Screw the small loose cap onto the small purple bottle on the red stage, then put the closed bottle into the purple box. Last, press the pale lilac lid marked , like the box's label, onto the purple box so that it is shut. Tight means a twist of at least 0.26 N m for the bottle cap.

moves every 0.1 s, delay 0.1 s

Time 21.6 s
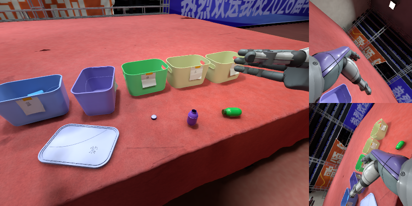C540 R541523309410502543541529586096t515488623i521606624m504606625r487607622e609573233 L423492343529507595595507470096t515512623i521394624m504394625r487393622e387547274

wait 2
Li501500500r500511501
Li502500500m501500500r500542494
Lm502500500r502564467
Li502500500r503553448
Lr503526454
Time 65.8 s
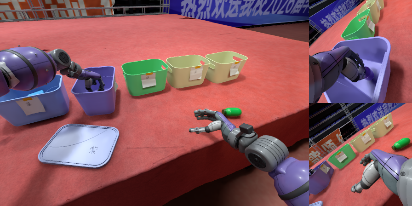C540 R538596339416539537540500592080t515499624i521594625m504594625r487595622e603583232 L428598388500600500446500416019t515471624i524436625m506437624r490457556e408538297

L500502500
Lt503481494i497511497m500508497
L500501500t501493498i499504499m500503499
L500500499t500501500i500499500m500499500
Lt500501500i501499500m500499500
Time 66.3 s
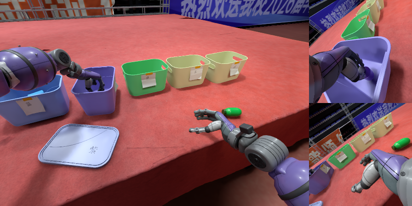C540 R538596339416539537540500592080t515499624i521594625m504594625r487595622e602583232 L428598388500600500446500416020t515471624i524436625m506436625r490457556e408538297

L500500500t500501500i500498500m500498500
Lt500501500i500498500m500498500
Lt500502500i500498500m500498500
Lt500508500i500492500m500491500r500501504
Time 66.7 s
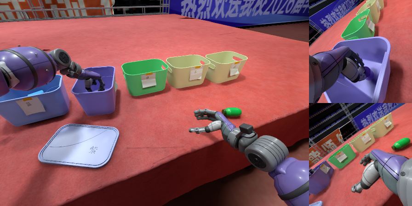C540 R538596339416539537540500592080t515499624i521594625m504594625r487595622e603583232 L428598388500600500446500416025t515473624i524433625m506434625r490457556e408538297

Lt500508500i500492500r500502506
Lr500503507
Lr500501505
Li499499500r500501504
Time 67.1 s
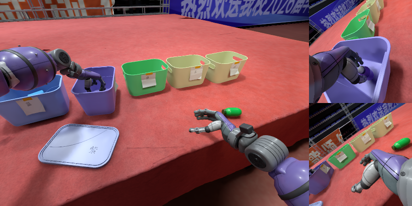C540 R538596339416539537540500592080t515499624i521594625m504594625r487595622e603583232 L428598388500600500446500416040t514481624i524426625m506426625r490459562e408538297

hold
hold
L500499500r500500501
L500497500
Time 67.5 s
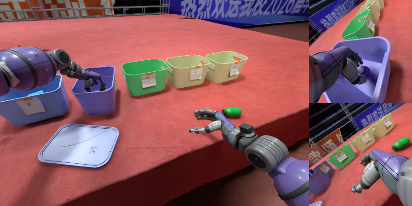C540 R538596339416539537540500592080t515499624i521594625m504594625r487595622e603583232 L428598388500600500446500416042t514482624i523425625m506425625r490460565e408538297

L500494500
L500487500
L500479500
L499467500
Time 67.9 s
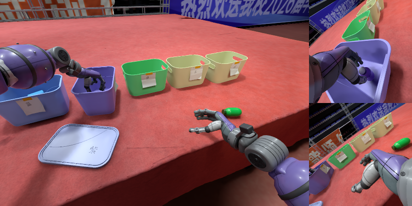C540 R538596339416539537540500592080t515499624i521594625m504594625r487595622e603583232 L428595388500600500446500416042t514482624i523425625m506425625r490460566e408536296

L499459500e498479497
L500456500e500477498
L501459500
L500469500
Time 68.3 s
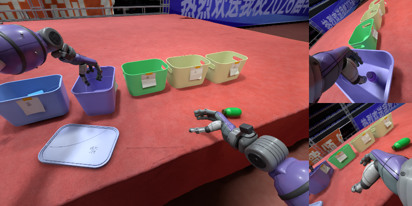C540 R538596339416539537540500592080t515499624i521594625m504594625r487595622e603583232 L428578388500600500446500416042t514482624i523425625m506425625r490460566e407528296

L500479500
L500491500
hold
hold
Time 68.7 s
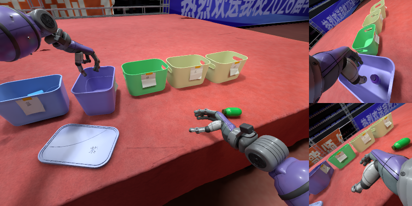C540 R538596339416539537540500592080t515499624i521594625m504594625r487595622e603583232 L428569388500600500446500416042t514482624i523425625m506425625r490460566e408525296

L500500500
hold
Lt501501501i500498501
Lt501507502i499491502m500509497
Lt500518501i495480501m499524480
Lt500525499i495476499m500531459
Lt500524497i494479497m501522458
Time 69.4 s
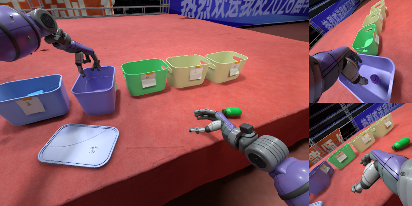C540 R538596339416539537540500592080t515499624i521594625m504594625r487595622e603583232 L428569388500600500446500416051t515493626i521410627m505442613r490460566e408525296

Li495489497m501508474
Li497496498m501500488
Lm500499494
hold
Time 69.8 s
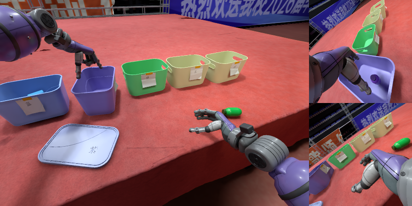C540 R538596339416539537540500592080t515499624i521594625m504594625r487595622e603583232 L428569388500600500446500416071t515512623i515397624m506457577r490460566e408525296

Lm500500498
hold
hold
L500500496500499500500t500493501i500502500
L499500492501499500500t500488501i500507500
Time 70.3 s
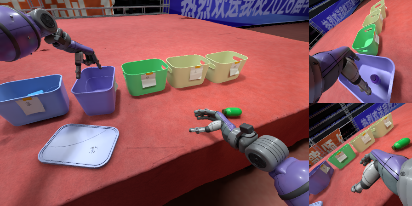C540 R538596339416539537540500592080t515499624i521594625m504594625r487595622e603583231 L428569388500600500446500416070t515512623i515399625m506456574r490460566e408525296

L498500486501498500500t500486501i500510500
L499500482501498499500t500488498
L499500478502497499500t500489492i500508491
L498500474503496499500t501487483i500511484
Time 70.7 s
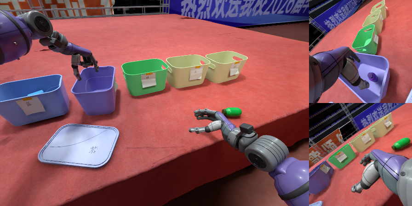C540 R538596339416539537540500592080t515499624i521594625m504594625r487595622e603583232 L428569382501600502449502414048t515496623i515410625m506456574r490460566e400524290

L498500468503496498500t501490485i501511483
L498501465503496497500t501490489i501510489
L498503464502496498500t500489496i501510496
L498506465502496498500t501490499i501510500
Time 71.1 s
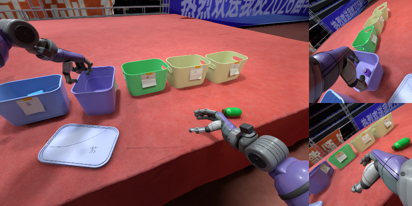C540 R538596339416539537540500592080t515499624i521594625m504594625r487595622e603583232 L427569368503600507455508411027t517482607i516425608m506456574r490460566e388527276

L498509465502495498500t500496499i500502499
L498511467502495498500t500492497i501508496m500500498r500500498
L499515470502495498500t500502500i501503500m500501500r500499500
L499520471501495498500t500501500m500500501r500500501
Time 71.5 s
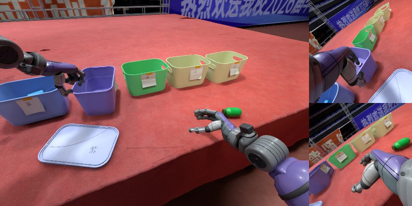C540 R538596339416539537540500592080t515499624i521594625m504594625r487595622e603583232 L426573353505599512462513408013t517473605i518433606m506456573r490460565e380532262

L498523472501496498500t501500501i500500502m500500501r500500501
L498524473501496498500
Re500500499 L498525472501495498500t501493498i501508497m500500498r500500499e494513472
L498525472501495498500t500499500i499500500m499500500r500500499
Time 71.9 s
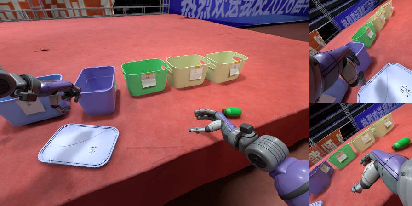C540 R538596339416539537540500592080t515499624i521594625m504594625r487595622e603583232 L425583341507599514469515406012t518472606i518434608m506456574r490460566e376536250

L499525473501495498500m500500501r500500501
L498526473501495498500m500500501r500500501
L498525473501495498500i500499501
L498525473501495498500
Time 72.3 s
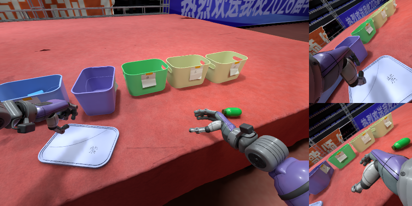C540 R538596339416539537540500592080t515499624i521594625m504594625r487595622e602583232 L425594330509598517477518404011t517472606i517434608m506457574r490460566e374541238

L498525473501496498500e502512473
L499525473501496498500e503515471
L499522476501496498500
L499519480501496499500
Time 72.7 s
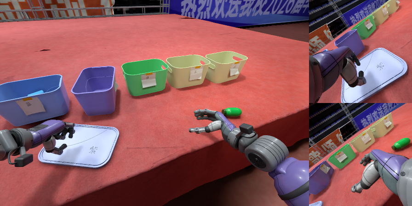C540 R538596339416539537540500592080t515499624i521594625m504594625r487595622e603583232 L424605318510598519484521403011t517472606i518435608m506457574r490460566e375546225

L499516483501497499500
L499513485501497499500
L499510489500498499500
L500507492500499499500
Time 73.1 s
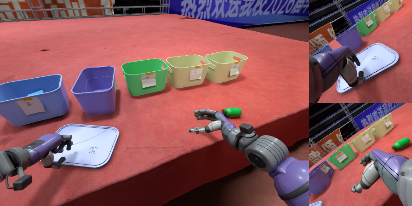C540 R538596339416539537540500592080t515499624i521594625m504594625r487595622e603583232 L424611311511597521489523403011t517472606i518435608m506457574r490460566e377550216

L500504496
L500501499
hold
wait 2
L499504500
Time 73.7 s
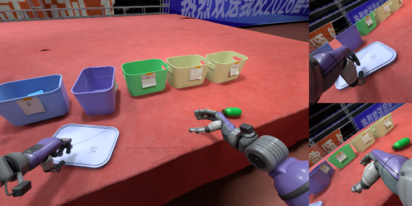C540 R538596339416539537540500592080t515499624i521594625m504594625r487595622e602583232 L424612310511597522490523403011t517472606i518435608m506457574r490460566e378551214

L499508499
L499512498
L498514498
L499513499
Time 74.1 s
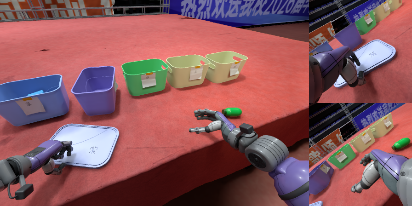C540 R538596339416539537540500592080t515499624i521594625m504594625r487595622e603583232 L424616309511597521490523403011t517472606i518435608m506457574r490460566e378553214

L500511499
L500507500
L500505500
hold
